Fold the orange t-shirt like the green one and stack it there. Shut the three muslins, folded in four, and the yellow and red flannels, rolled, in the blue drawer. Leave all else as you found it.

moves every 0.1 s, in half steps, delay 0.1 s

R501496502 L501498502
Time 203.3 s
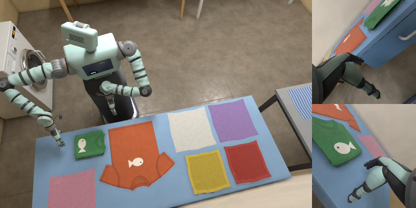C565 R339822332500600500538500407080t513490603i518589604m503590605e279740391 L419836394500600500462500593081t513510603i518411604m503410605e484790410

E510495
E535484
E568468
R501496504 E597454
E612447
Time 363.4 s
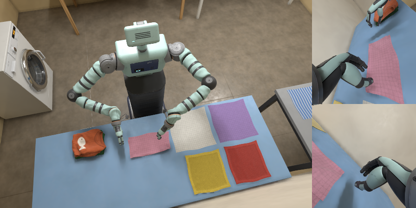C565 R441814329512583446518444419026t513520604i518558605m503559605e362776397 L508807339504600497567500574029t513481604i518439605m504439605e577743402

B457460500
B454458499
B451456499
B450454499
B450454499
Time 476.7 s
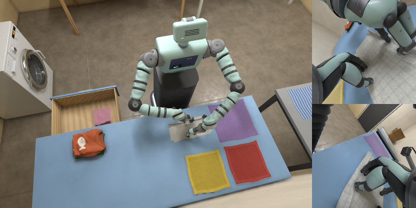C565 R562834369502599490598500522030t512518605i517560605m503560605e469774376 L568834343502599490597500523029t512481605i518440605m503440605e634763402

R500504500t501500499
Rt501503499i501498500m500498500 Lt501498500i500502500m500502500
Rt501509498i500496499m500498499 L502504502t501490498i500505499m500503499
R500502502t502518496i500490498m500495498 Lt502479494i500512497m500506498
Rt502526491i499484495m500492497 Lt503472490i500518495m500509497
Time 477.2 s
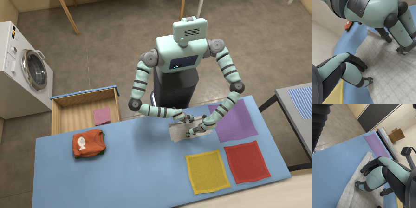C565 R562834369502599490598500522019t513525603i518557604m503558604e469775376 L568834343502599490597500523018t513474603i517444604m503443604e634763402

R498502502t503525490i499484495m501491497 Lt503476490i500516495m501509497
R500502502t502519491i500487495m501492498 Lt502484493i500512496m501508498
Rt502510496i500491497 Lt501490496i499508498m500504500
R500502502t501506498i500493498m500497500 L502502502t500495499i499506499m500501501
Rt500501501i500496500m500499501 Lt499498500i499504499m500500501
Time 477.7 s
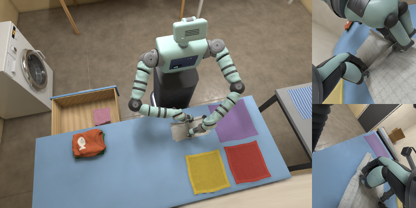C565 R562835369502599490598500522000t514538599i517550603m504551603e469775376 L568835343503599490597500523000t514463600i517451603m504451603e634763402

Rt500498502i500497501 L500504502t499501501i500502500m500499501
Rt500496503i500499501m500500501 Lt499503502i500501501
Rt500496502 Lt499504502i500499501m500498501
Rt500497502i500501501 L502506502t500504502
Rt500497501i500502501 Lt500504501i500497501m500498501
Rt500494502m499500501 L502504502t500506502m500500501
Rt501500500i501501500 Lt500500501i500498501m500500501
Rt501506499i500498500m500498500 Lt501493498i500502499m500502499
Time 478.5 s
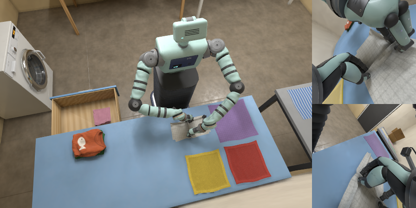C565 R562835369503599490598500522005t513532603i517549604m503551605e469775376 L568835343503599490597500523005t513468603i517452604m504449605e634763402

Rt501508497i500497499 L502504502t501487495i500506498m500504498
Rt501510497i500495499m500497499 Lt502486494i500508497m500505498
Rt502518492i500489496m500494497 Lt503478488i500514494m500507497
Rt504524487i499484493m500491495 L502502502t504476486i499516493m500507497
Rt504525486i499483492m501491495 Lt503475486
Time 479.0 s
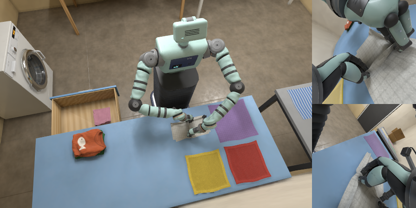C565 R562835369503599490598500522000t512536603i517548604m503549604e469775376 L568835343503599490597500523000t514464602i519452603m504453603e634763402

Li498516493
R498502500i502482492 Li499517493m500506498
Rt504525485m500491496 Lt504475486i500518492
hold
Lt505474485m501506497
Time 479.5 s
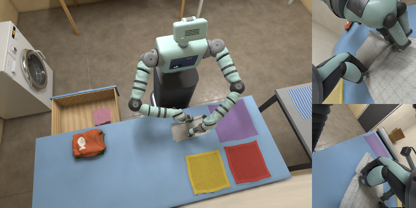C565 R562835369502599490598500522000t512537602i517547604m504548604e469775376 L568835343503599490597500523000t512464602i516452604m503454603e634763402

Li501519492
hold
hold
Lt504473485
Lm500507497
hold
Li500519491
Lt504472484
hold
L500504502
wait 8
Rt505526485
hold
hold
Ri500483492m500491496
hold
hold
R498492502 L500492502
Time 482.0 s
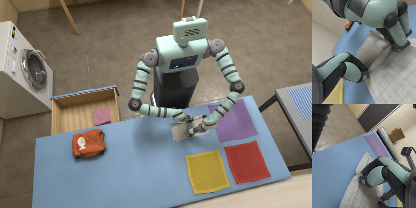C565 R562834369502599490598500522000t511536602i516546604m503548604e469775376 L568834343503599490597500523000t512464603i516453604m504455603e634763402

R500476502m501491496 L500476502
R502456502 L502458502
R501442504 L501442504
R502440509t506527485 L501438506
R503440507498500500500i501483492 L503438505
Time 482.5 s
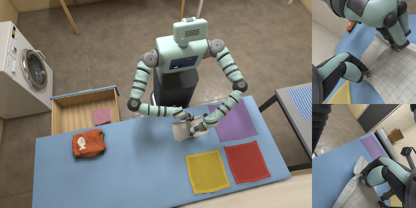C565 R562823369502599490598500522000t511536602i516546604m503548604e468768374 L568823343503599490597500523000t512464603i516452604m504455603e637755402

R503440505498502500500 L503438503e506460499
R503440505498502500500 L503440505498498500500
R505440507498502500500m501490495 L505440505
R506440508496504499500i500482491 L505440505496498499500
R508440508496504499500 L507440506
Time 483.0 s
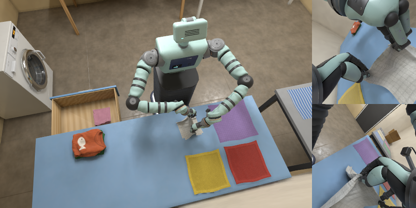C565 R563807370502599487598500519000t511536603i517546604m504548604e467757372 L569807344504599488597500525000t512464603i516452604m504455603e640744403

R508440508 L507440506498500500500
R506440510t505528484 L506440508
R506442512 L506442508
R504452511 L505452507
R502466509 L503466505
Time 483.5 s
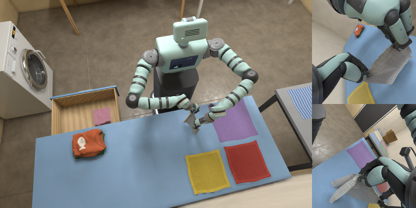C565 R565792372503599486598500519000t512536603i519545604m504548605e469748371 L571792346504599487597500525000t513464603i516452604m504455603e643735405

R501482504 L502482502e500490502
hold
R500498502 L500498500
R501498504
hold
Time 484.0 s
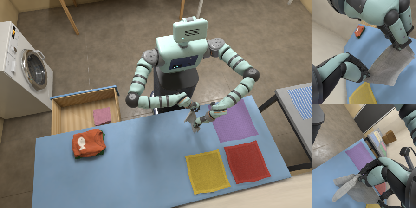C565 R565790372503599486598500519000t512536603i519545604m504548605e469746371 L571790346504599487597500525000t513464603i516452604m504455603e643733406

hold
hold
hold
hold
hold
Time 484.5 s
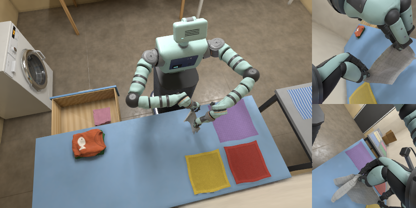C565 R565790372503599486598500519000t512536603i519545604m504548605e469746371 L571790346504599487597500525000t513464603i516452604m504455603e643733406

hold
hold
hold
hold
hold
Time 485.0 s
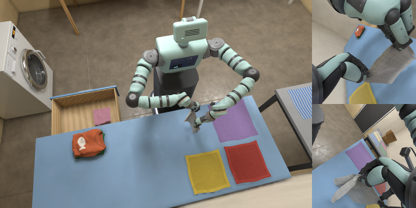C565 R565790372503599486598500519000t512536603i519545604m504548605e469746371 L571790346504599487597500525000t513464603i516452604m504455603e643733406

hold
hold
hold
hold
hold
hold
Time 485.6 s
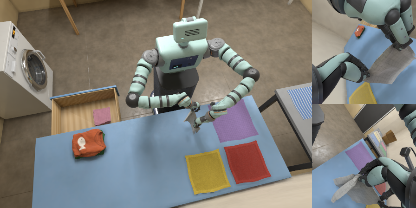C565 R565790372503599486598500519000t512536603i519545604m504548605e469746371 L571790346504599487597500525000t513464603i516452604m504455603e643733406

B497497500
B490490500
R495498505 B482482500
B476475500
B469469500
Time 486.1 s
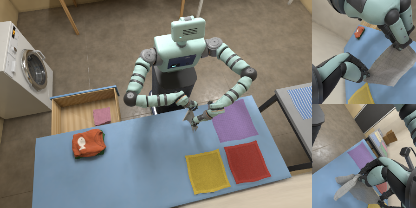C565 R558790377502599486598500519000t512536603i519545604m504548605e460746376 L563790351503599487597500525000t513464603i516452604m504455603e635733411

B464463500
B459459500
B456456500
B454454499
B454453499
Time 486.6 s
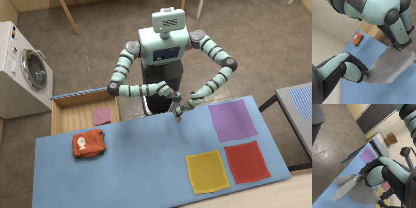C565 R530790395502599486598500519000t512536603i519545604m504548605e433746393 L535790368504599487597500525000t513464603i516452604m504455603e608733428

B454453500
L500500500 B456455500
B459458500
B463463500
B468468500
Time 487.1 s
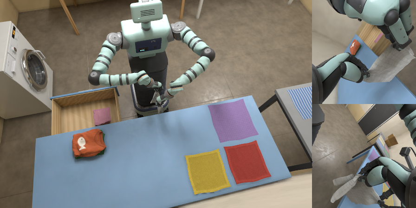C565 R500790412503599486598500518000t512536603i519545604m504548605e405746411 L506790386504599487597499525000t513464603i516452604m504455603e579733446

B474474500
B481481500
B489489500
B496495500
B498492499
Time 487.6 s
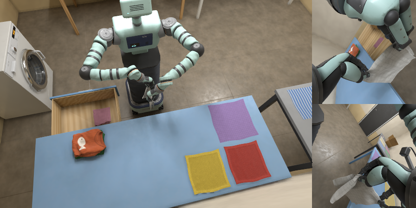C565 R489790419503599486598500518000t512536603i519545604m504548605e394746417 L495790393504599487597499525000t513464603i516452604m504455603e568734452

B496481499
B494468500
B492456500
R481496504498502498500 B489447500
B488442500
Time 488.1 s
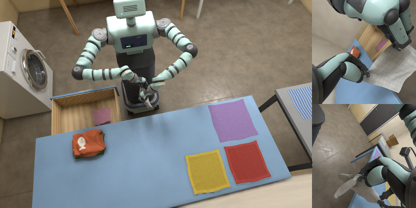C565 R470790418502599486598500518000t512536603i519545604m504548605e373746417 L476790392504599487597500524000t513464603i516452604m504455603e548733451

B488441500
B488442500
B488445499
B490452499
B492461500
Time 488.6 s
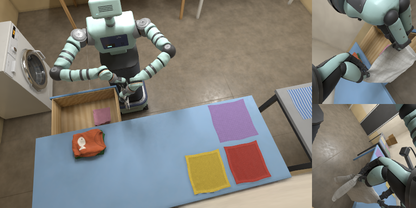C565 R438790418503599486598500517000t512536603i519545604m504548605e343746417 L444790392504599487597499524000t513464603i516452604m504455603e517733451

B494472500
B497485500
B499493500
B500490500
B500480500
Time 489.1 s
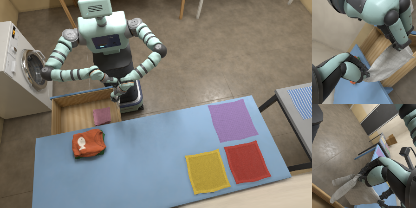C565 R431790418502599486598501517000t512536603i519545604m504548605e333746416 L436790391503599487597500524000t513464603i516452604m504455603e508734451

B500469500
B500459500
B500450500
B500444500
B501439500
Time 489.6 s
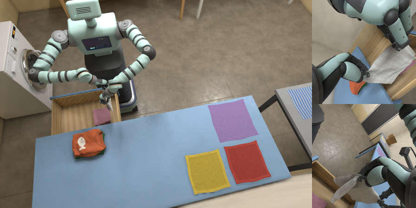C565 R406790412503599486598500517000t512536603i519545604m504548605e309746411 L411790386504599487597499524000t513464603i516452604m504455603e484733445

B501436500
B500435501
B500436501
B500438500
B500442500
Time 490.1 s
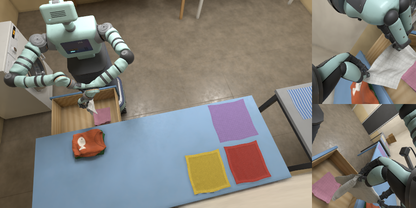C565 R371790404503599486598500517000t512536603i519545604m504548605e275746403 L377790378504599487597499525000t513464603i516452604m504455603e450733438

B500449500
B500457500
B500466500
B500475500
B500486500
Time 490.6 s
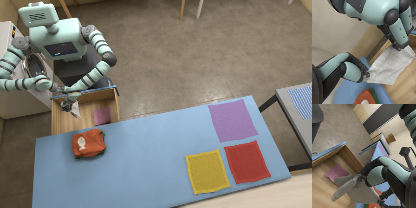C565 R350790399503599486598500518000t512536603i519545604m504548605e254746398 L355790373504599487597499525000t513464603i516452604m504455603e429733433

hold
hold
hold
hold
hold
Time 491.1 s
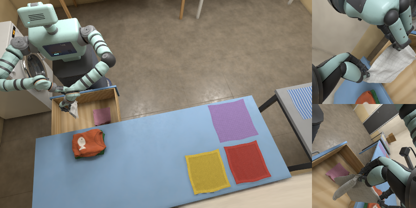C565 R350790400502599486598500518000t512536603i519545604m504548605e253746398 L356790373503599487597500525000t513464603i516452604m504455603e428733433

R496498501 L496496501
hold
L502498502
hold
hold
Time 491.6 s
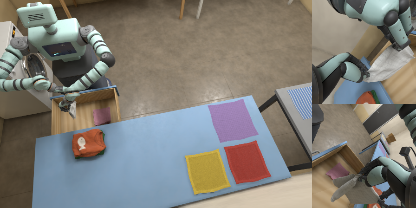C565 R349790399502599486598500518000t512536603i519545604m504548605e253746398 L355790373504599487597500525000t513464603i516452604m504455603e428733433

hold
hold
hold
R499496504
hold
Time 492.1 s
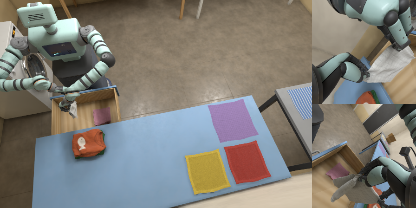C565 R349790399502599486598500518000t512536603i519545604m504548605e253746398 L355790373504599487597500525000t513464603i516452604m504455603e428733433

hold
hold
hold
hold
hold
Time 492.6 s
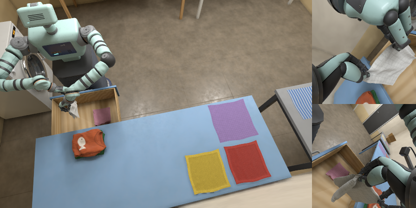C565 R349790399502599486598500518000t512536603i519545604m504548605e253746398 L355790373504599487597500525000t513464603i516452604m504455603e428733433

hold
hold
R493502503 L494502501
R485506501 L485506501
R478512499 L476512499
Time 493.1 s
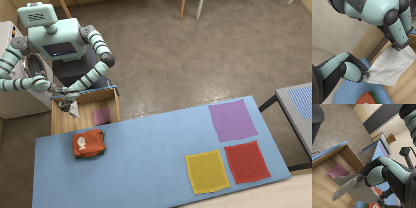C565 R348791399502599486598500518000t512536603i519545604m504548605e251747399 L354791373504599487597500525000t512464603i516452604m504455603e427734432

R469518499 L470518497
R462524498500498500500 L464524498498498500500
R458530497 L458530497
R458532497 L456532496
R458534497500498500500 L460534497498498500500
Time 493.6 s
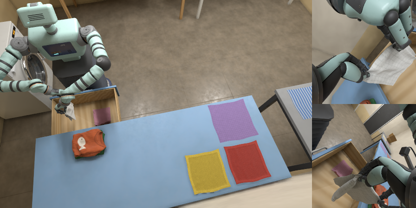C565 R338799398503599486598500518000t512536603i519545604m504548605e242751403 L343799372504599487597499525000t512464603i516452604m504455603e419738427

R460536497 L462536496
R464538498 L464538496
R466542498 L466542498e464522488
R467542499 L469544499e464524488
R471544500 L472544498498498500500e467534491
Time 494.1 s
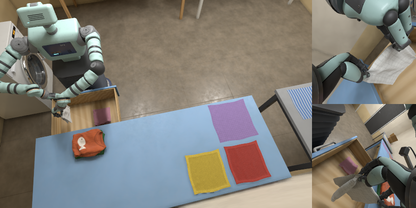C565 R327811396503599486598500519000t512536603i519545604m504548605e233757408 L333811370505599486597499526000t513464603i516452604m504455603e409744423

R476548499500498500500 L476546499e471538493
R482548500 L482548500498500502500e474538496
R485550501 L486550499
R491552502 L492550500
R496554501 L496552501
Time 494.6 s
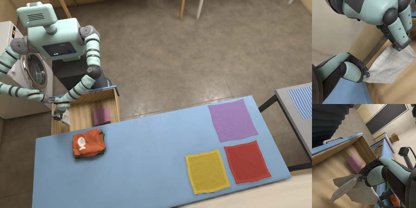C565 R322825396503599486598499520000t512536603i519545604m504548605e230764412 L328825369504599486596500527000t513464603i516452604m504455603e402754422

R498552502 L498552502
R499552504 L498552502
R499546504 L500544502
R502536502 L500536502
R503526503 L502526502
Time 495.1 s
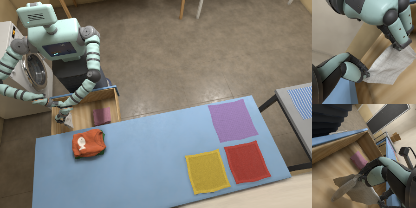C565 R321839395503599486598499520000t512536603i519545604m504548605e231773414 L327839369504599486596500527000t513464603i516452604m504455603e398765424

R503518503 L502516502
L502506502
R502500502
hold
hold
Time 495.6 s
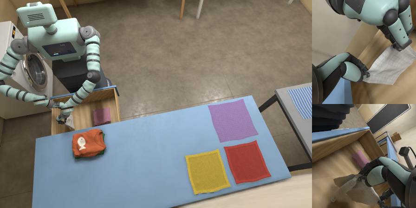C565 R321842395503599486598500520000t512536603i519545604m504548605e232774414 L327842369504599485596500527000t513464603i516452604m504455603e397767424

hold
hold
R505502503 L505504503
R509510504 L509512504
R515518505 L513520505498500500500
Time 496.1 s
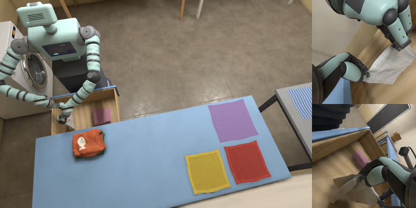C565 R322844395503599486598500520000t512536603i519545604m504548605e232776414 L328844369504599485596500527000t513464603i516452604m504455603e398769425

R521524509502500502500 L517524506
R525526510 L523526507e509518506
R526524510500500502500 L527524508500498502500e513518507
R529522508497500503500 L529524508499498504500e518522512
R531520509499500504500 L529522508499500504500
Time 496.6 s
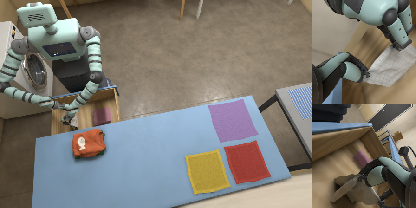C565 R328851397501599486598502520000t512536603i519545604m504548605e239782413 L334851371503599485596501527000t513464603i516452604m504455603e401773427

R530522511499502504500 L529522508499500504500
R529522508499502506500 L531522507497500503500
R529522508 L529522508497500503500
R529522508497500503500 L527522508499500504500
R528524510497500503500 L527522506499500504500
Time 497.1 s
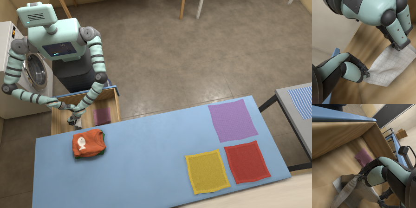C565 R335858398497599485598506520000t512536603i519545604m504548605e247788413 L341859372499599484596505527000t513464603i516452604m504455603e407780431

R530524511499500504500 L529524508499500504500
R529522508499500504500 L527524508499500504500
R529522508499500504500 L527524508499500504500
R529522508499500504500 L527522508497500503500
R529522508497500503500 L527522508497500503500
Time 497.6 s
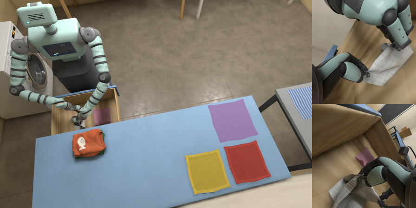C565 R343866400494599485598509520000t512536603i519545604m504548605e257793413 L349866374496598483596509527000t513464603i516452605m504455603e410788437

R529522508497500503500 L529522508499500504500
R528522510499500504500 L527522508499500504500
R529522508499500504500 L527522506499500504500
R531522509499500504500 L527522506499500504500
R530520511499500504500 L529522508497498503500
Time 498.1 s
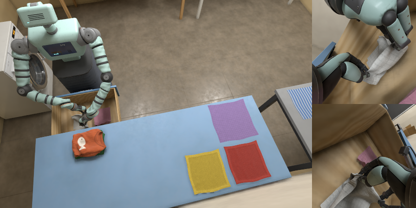C565 R350873402490598484597513520000t512536603i519545604m504548605e267797415 L356873376492598482596513527000t513464603i516452605m504455603e411795443

R530520511499500506500 L527520508497498505500
R531520509497500505500 L527520508499500506500
R529520508497500503500 L527520508499500504500
R523516509499500504500 L521516507499500504500
R517508508 L514510503
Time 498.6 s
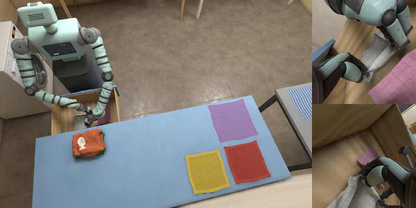C565 R357880403486597483596518520000t512536603i519545604m504548605e277800417 L363880377487597481595517527000t513464603i516452605m504455604e410800447

R511502505 L508504502i500520490
L502496502498500500500
Lt504472484
L498496502m500507496
R500496502
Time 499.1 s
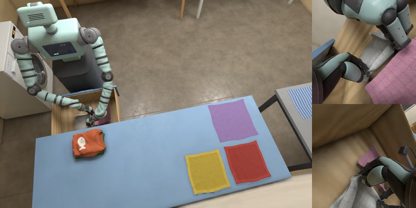C565 R358880404485597483596518520000t512536603i519545604m504548605e279801418 L365881378487597481595518527000t515464603i519453605m503456603e409801448

hold
Lm501506497
hold
L498494502
hold
hold
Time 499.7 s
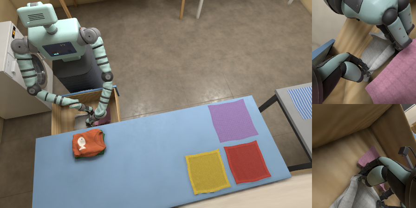C565 R358880404485597483596518520000t511536603i519545604m504548605e279801418 L364880377487597481595518527000t515464603i519452605m503456603e409801448

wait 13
R503498503 L503496503
R507498504i497484492 L507496504i497519491
R505496503t504519490i498490495m500494497 L505494503t501481490i498513494m500502498
R503492503t502505498i498498499m500498499 L503492503t499495497i498505498m500498500
R503480503t501488501i499510501m500507500 L506480501t498511501i499493500m500489502
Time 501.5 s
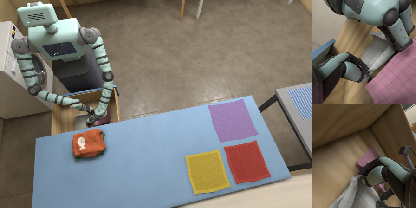C565 R360880404485597483596518520000t511536603i519545604m504548605e280801418 L365880378487597481595518527000t515464603i519452605m503455603e411801448

R505466503t502492502i499506502m500502501 L508466502t498508501i499498500m500494502e535482498
R509450504t502486502i499511502m500508501 L509450504t499514502i499491501m501490502e550472497
R513436505t501494501i500504501m500502501 L513436507t499506501i500497501m500497501e558466499
R517426506t500492500i500507500m500507500 L517424506t500509500i500492500m500493500e560458499
R521422507t500499500i500500499m500501500 L521420509t500502500i500498500m500499500e557452500
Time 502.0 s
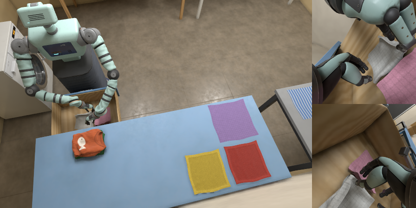C565 R363866405485597483596518520019t513523605i518556606m504555606e279796413 L369866378488597480595518527019t512476605i518445605m503445605e425792448

R525420508500500502500t500495500i500505500m500505500 L525420510t500506500i500494500m500495500e555448502
R529420508m500504500 L529422508m500496500e548450505
R527432508i500504500 L527432508t500503500e539460507
R521450507 L521448507i500499500e527470506
R511472505 L509472504
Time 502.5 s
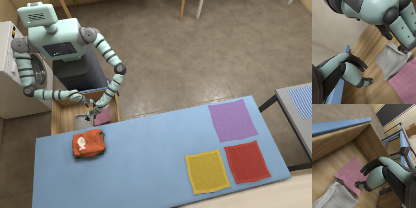C565 R370848407485597483596519520029t513519605i518560605m504561606e283787408 L376848380488597480595518527030t512482604i518439605m503439605e439779450

L502488500
hold
hold
hold
hold
R488500497502500498500t500499500 L501486504503494497500
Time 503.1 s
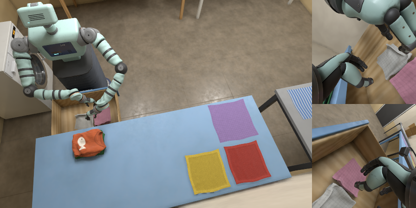C565 R371847407485597483596519520030t513518605i518561605m504561606e284787408 L377846380487597481595518527030t512482604i518439605m503439605e439779450

R475504490505500495500i500501500m500501500 L505474505506486493500
R461508483508502493500 L507464508506480491500
R453510479508502493500t500498500i500501500 L510456508509474488500
R452514477510502494500 L512452509509470488500
R452516477510500494500i500501500m500501500 L512454511510468490500e502416480
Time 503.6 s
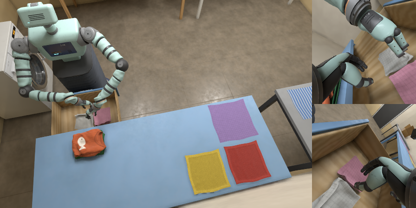C565 R361850402489599490597512520032t513517605i518562605m504562606e273788408 L380837382500599485588507546030t512482604i518439605m503439605e443761446

R455518480510500494500 L510460510510468492500
R457518480510502494500 L508464510508468493500
R461520481507502495500 L508468510507466497500
R465520482507502495500 L508472510504466501500
R467520482509502496500 L506478510503466503500
